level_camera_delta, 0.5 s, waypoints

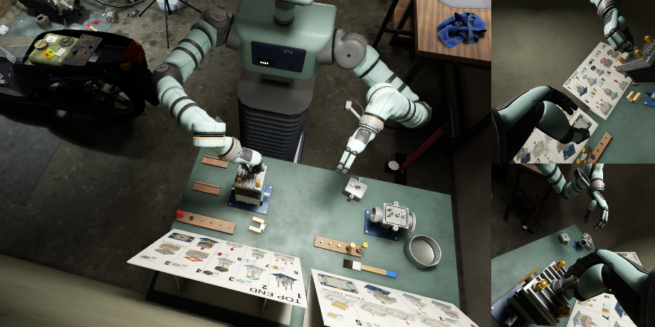R 6 750 374, 0 100 0, 99 0 -14, 8, tips 13 28 104, 20 50 106, 5 49 105. L 263 727 372, -22 90 -37, 46 43 78, 37, tips 12 -14 105, 17 -64 105, 4 -64 106. Base. Camera 969, -1 89 46, 100 1 0

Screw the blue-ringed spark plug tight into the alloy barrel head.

R501500501500595500492t501511497i499493498m500493498 L500500501500500500499t500500500i500500500m500500500 B500500500
